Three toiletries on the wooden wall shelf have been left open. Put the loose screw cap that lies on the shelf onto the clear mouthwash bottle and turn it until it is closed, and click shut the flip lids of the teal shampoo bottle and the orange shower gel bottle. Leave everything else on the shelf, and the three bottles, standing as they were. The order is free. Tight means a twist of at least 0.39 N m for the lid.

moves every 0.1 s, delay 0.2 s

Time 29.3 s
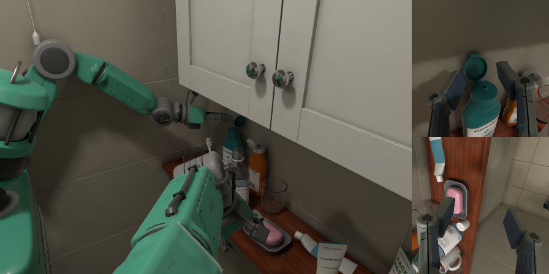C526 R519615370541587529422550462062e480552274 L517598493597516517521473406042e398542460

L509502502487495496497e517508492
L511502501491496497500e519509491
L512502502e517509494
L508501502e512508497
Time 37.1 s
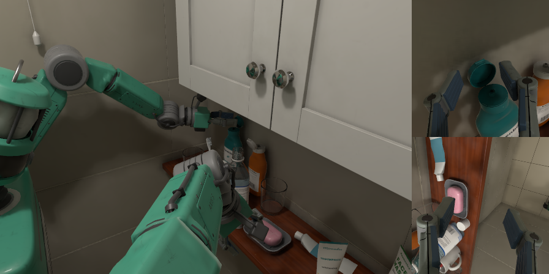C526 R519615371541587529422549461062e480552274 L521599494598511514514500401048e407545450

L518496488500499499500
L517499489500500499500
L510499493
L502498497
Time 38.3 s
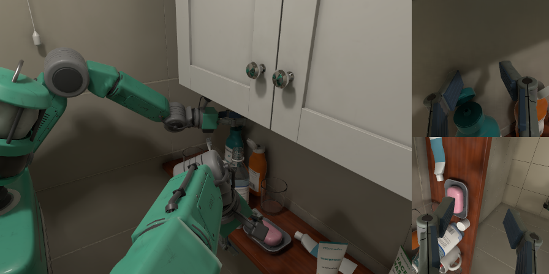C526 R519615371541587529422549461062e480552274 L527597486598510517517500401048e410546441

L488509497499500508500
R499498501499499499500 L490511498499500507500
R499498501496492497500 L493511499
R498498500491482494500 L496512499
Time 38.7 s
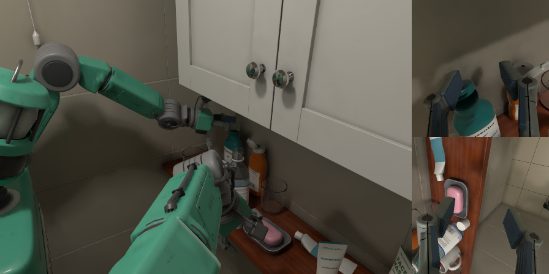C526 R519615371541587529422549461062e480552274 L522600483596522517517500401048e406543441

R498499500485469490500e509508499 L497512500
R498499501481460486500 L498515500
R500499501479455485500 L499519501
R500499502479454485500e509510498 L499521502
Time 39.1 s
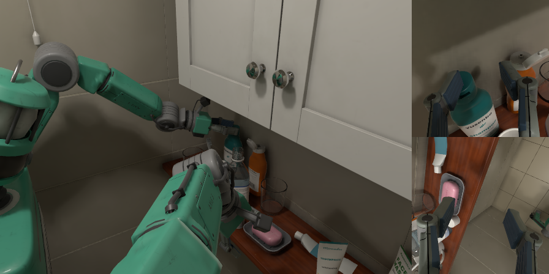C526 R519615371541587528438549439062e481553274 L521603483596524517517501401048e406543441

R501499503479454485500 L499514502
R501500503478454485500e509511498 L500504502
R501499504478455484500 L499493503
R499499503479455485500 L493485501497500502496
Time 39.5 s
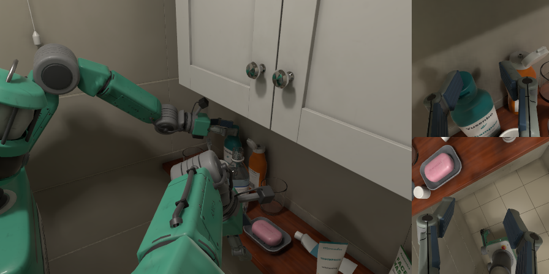C526 R518615370541586529500532405062e484556273 L520604482596522517517503401048e408544440

R497498501479454485500e506508497 L478484494498502500500
R496497499479454484500 L466492484499504499478
R496498498479454484500 L478500475500509498500
R498498499479454484500e507507500 L500504470500514497488
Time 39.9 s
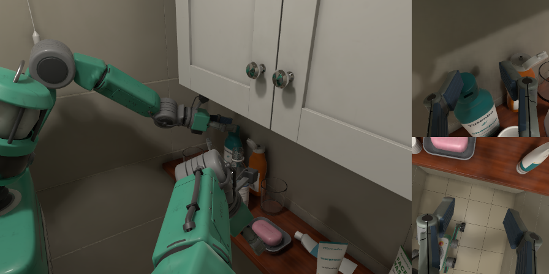C526 R519615372540587529561498421062e486559272 L518600483595526516516500401044e401540441

R500499501478454485500 L514506473499515497500
R501500502479457486500 L515505479500512497500
R499499501487472490500e504505501 L507502488500507498500
hold
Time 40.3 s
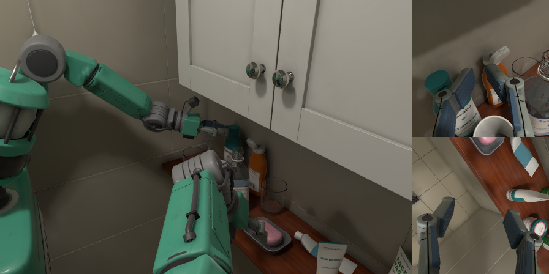C526 R519615371540587529591465479062e488562271 L515601471597522501501500400015e398539445

hold
R497497500500500500500 L498498500
hold
hold
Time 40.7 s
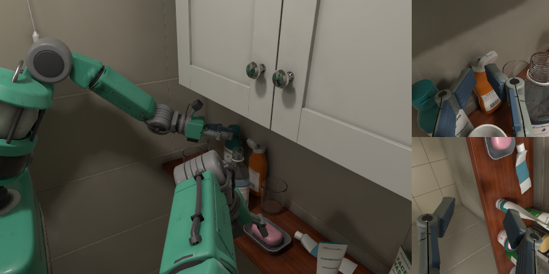C526 R519615371541587530590456506062e489563271 L517602468598521495495500400015e400540447

R498499501 L507506499
L516512496
L523516495
L523513497
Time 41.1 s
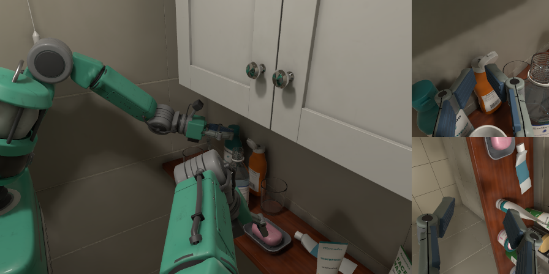C526 R519615371540587529590456506062e489563271 L518603468598521495495500400015e401541447

L518505501
L511495505
L508489507
L508490508500499500500
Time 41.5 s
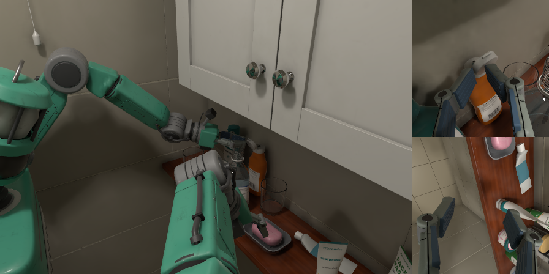C526 R519615371540587529590456506062e489563271 L528609467598521495494500400015e409546447

L509492509500495500500
L510494509500491500500
L512497506500489500500
L512500505500488500500
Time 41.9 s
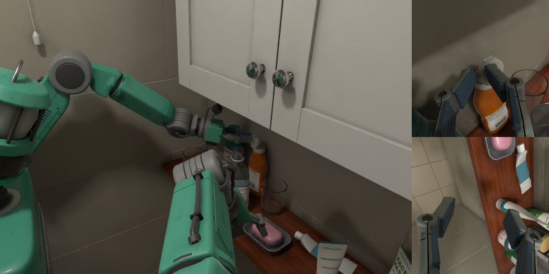C526 R519615371540587529590456506062e489563271 L532606470598521497497500400015e411548449

L511504505500490500500
L509507504500493500500e516514487
L505510504500496499500e512512498
L502510503e509510504
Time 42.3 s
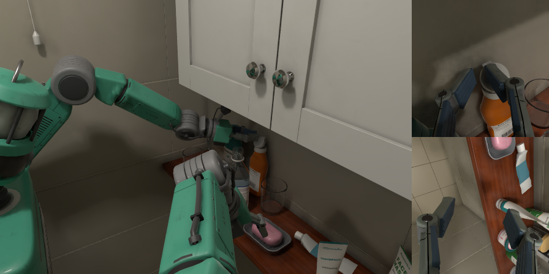C526 R519615371540587529590456506062e489563271 L538606472597521512512500401015e416551438

L499512502
L498516501
L498520501
L499522501500500503500e507508505
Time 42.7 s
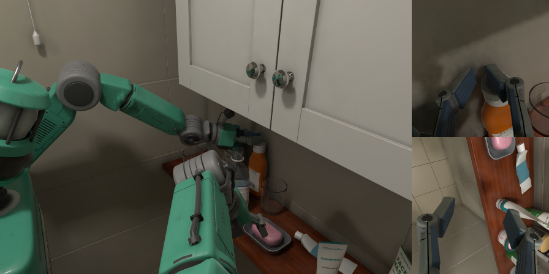C526 R519615371540587529590456506062e489563271 L540608473597519515515500401015e419554438

L499514502
L498503502
L494493501
L485484499
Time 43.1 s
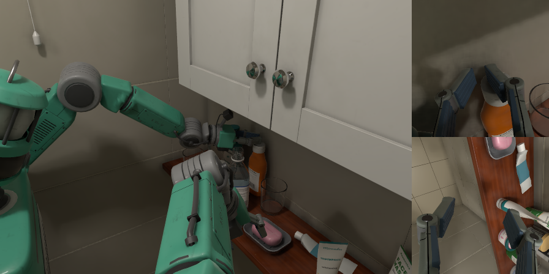C526 R518615370540587530590456506062e489562271 L540609473597517515515499401015e420555439

L467482495
L450488489500501500523
L445496480500503499500
L449500471500506498540
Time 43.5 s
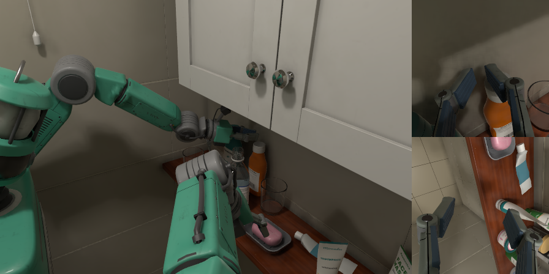C526 R519615371540587529590456506062e489563271 L535605473597521515516500401015e413548438

L459504461501510496540
L468506455501512495540e487491495
L477507457500512495540e491495508
L483504465500509496540e494497514
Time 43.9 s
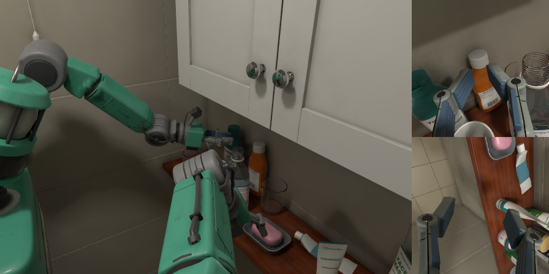C526 R519615371540587529590456506062e489563271 L515605462598518508508500400028e402539432

L490502480500506498540e498499511
L495499493500503499540e501500505
L498499500499501500528
hold
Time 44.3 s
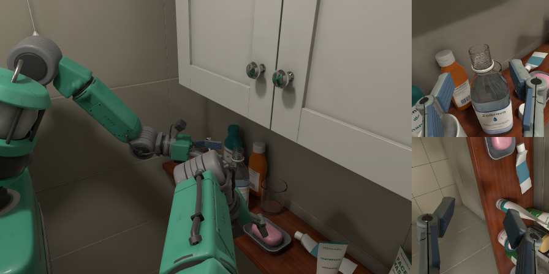C526 R519615371540587529590456506062e489563271 L507607448599512496496500400080e398537434

hold
hold
L501506500500500503500
L505515500501500508500
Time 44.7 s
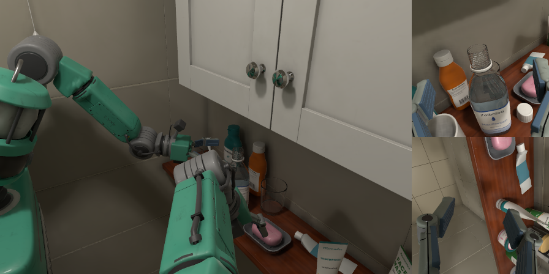C526 R519615371540587529590456506062e489563271 L507607448599513495495500400108e398537434

L509524500501499512500
L511529500501498515500
L512532500500498516500
L513531500500498516494
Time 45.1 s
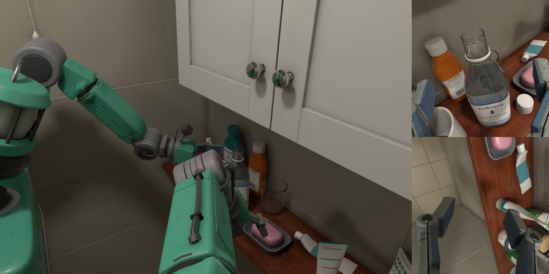C526 R519615371540587529590456506062e489562271 L511615447597524496496500400108e401539434

L514528501500499514500
L516524501501499510486
L517517501500499505500
L516511500500500502500
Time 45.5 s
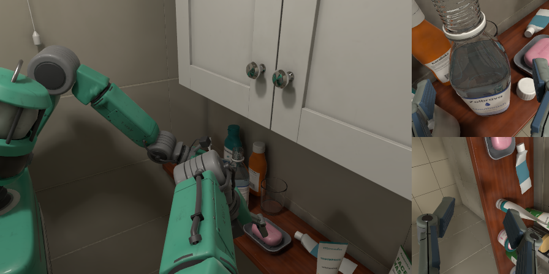C526 R519615371540587529590456506062e489562271 L517627447590544498498500400101e407543435

L509504501
hold
hold
L497497500500500499473
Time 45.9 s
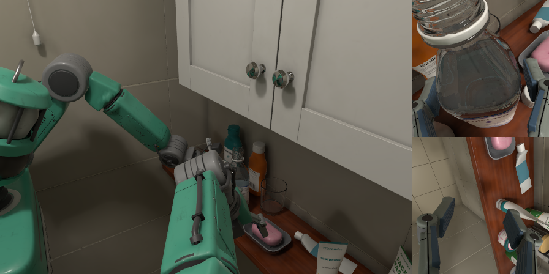C526 R519615371540587529590456506062e489562271 L523632447588547499498500400094e413548437

hold
L499499500500500500500
hold
hold
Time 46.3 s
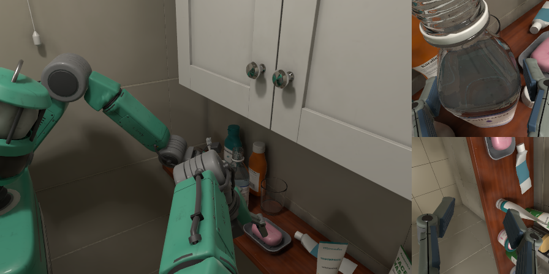C526 R519615371540587529590456506062e489562271 L523632447589546499498500400093e413548437

hold
hold
hold
L496488500
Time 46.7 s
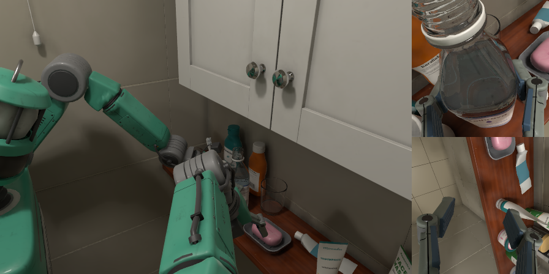C526 R519615371540587529590456506062e489562271 L523632447588547499498500400069e413548437

L491479500
L477477496500502499500
R496498502 L460485491500504499500
R496502512498497501500 L450492488500505500500
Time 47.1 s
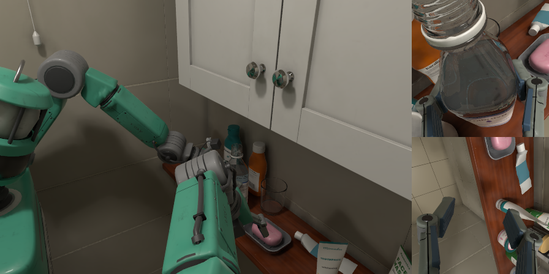C526 R519615371540587529590456506062e489562271 L521628447588547499498500400069e411546437

R496508525496494502500 L449494488500506500500e472484505
R497514539494490504500 L451497489500506500500e473486506
R497518548492488504500 L452499490500506499500e474488506
R496519552492486505500 L454501485500507499500
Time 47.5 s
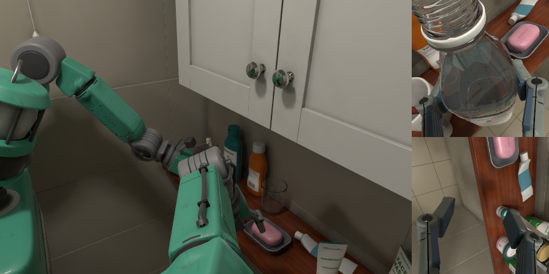C526 R519617375538588529590458511062e491561277 L505626443588547493492500400069e399538437

R495519552492486505500e516509559 L457504478500510500500
R496519551492486505500e514514559 L469510468500514500500
R496519551492486505500e511518561 L481518461499518500500
R497520552493486505500e508521561 L490523458499520500500
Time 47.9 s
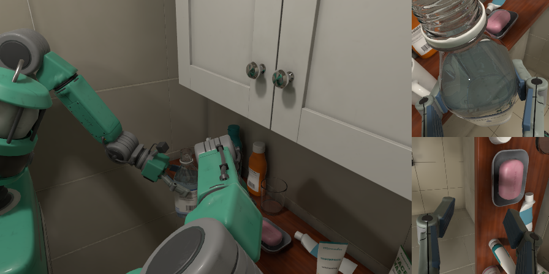C526 R518625396526594524589467532062e497562299 L486627437587547484482501402069e389533438

R499519551493487505500e504524562 L493523457500521500500
R502517544491489507500 L493523457500521499500
R506514534488492508500 L492522458500520499500
R509509523489495508500 L492518463500517500500
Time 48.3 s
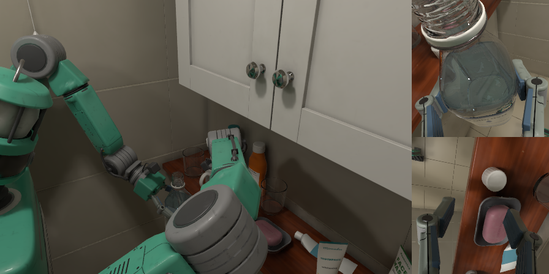C526 R518635420513598515582481554062e500569324 L481638419578547460454500411069e395537444

R509506514491498507500 L494513471500513500500
R505501505495500504500 L496507482500508500500
L497501492
R499497497500500500500
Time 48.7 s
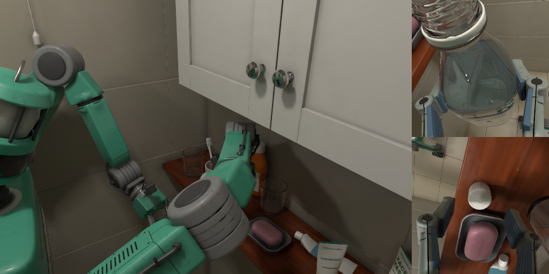C526 R522639429501600501580499560062e498579345 L478646406568547444436500423069e405543446

hold
hold
R499499500
hold
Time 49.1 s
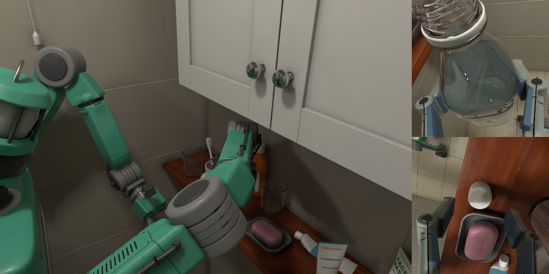C526 R522639428500600500580500560062e497581347 L478646405567548443435500424069e406544446

hold
L498497498
hold
hold
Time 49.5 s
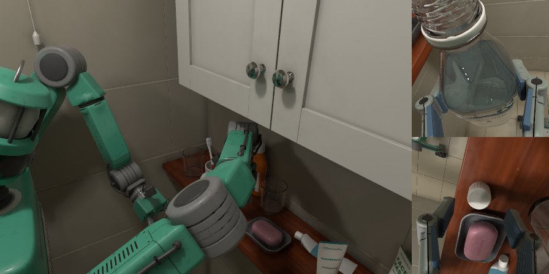C526 R522639429500600500580500560062e497581347 L478646405567548443435500424069e406544446

L499498500
hold
R498504499
R499514498
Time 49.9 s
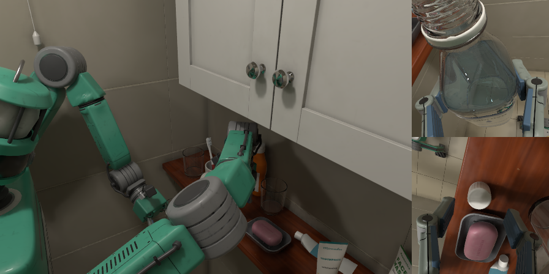C526 R522639429500600500580500560062e497581347 L478646404567548443435500424069e406544446

R499522497 L498497499
R499525497
R499523498e506515503
R498519499e505514503
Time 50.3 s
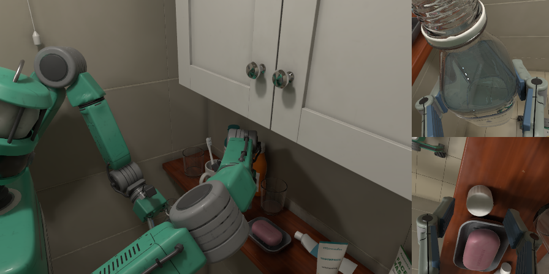C526 R522646428500600500580500560062e498582346 L478646404567548443435500424069e406544446

R498513499e503511504
R498505499e501506504
Re501505504
hold
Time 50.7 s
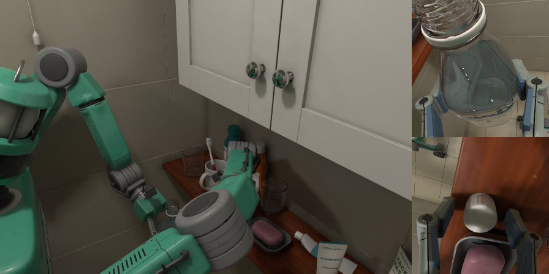C526 R522653428500600500580500560062e500586346 L478646404567548443435500424069e406544446

R498498499500500499466
hold
hold
hold
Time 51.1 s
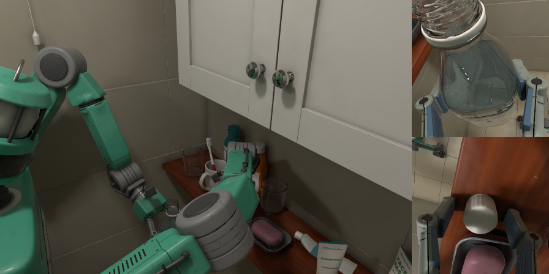C526 R522653428501600500580499560062e500587346 L478646404567548443435500424069e406544446

hold
hold
hold
hold
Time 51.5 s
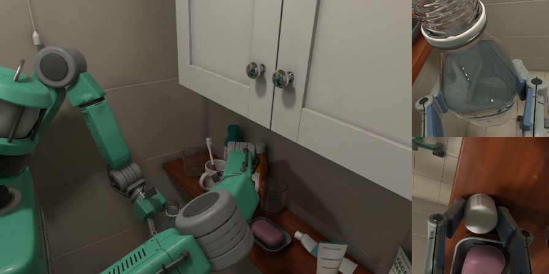C526 R522653428501600500580499560037e500586346 L478646404567548443435500424069e406544446

hold
hold
R499498498
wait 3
R498487499
R498474498
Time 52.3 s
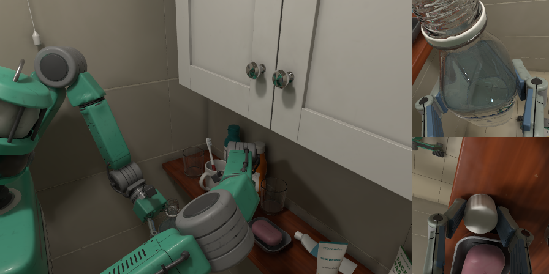C526 R522653428501600500580499560037e500586346 L478646404567548443435500424069e406544446

R494459497500500500500
R488455493
R476463485e497480485
R464477477e501480475
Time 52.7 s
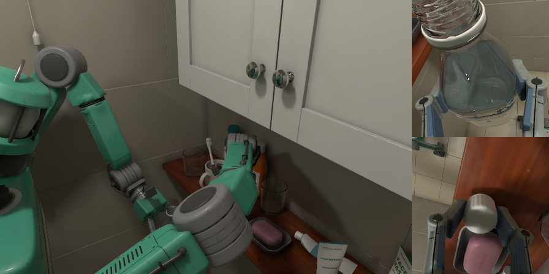C526 R522645427501600500580500560037e499582345 L478646404567548443435500424069e406544446

R456487472e502481471
R455489471
R458483474
R464471480
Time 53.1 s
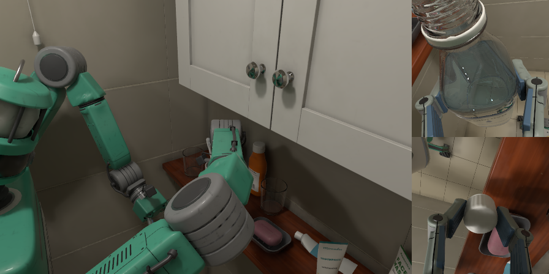C526 R509634420501600500580499560037e498572335 L478646404567547443435500424069e406544446

R476458490e490483493
R487450499e489487501
R491448503e488487505
R487451501e486485504
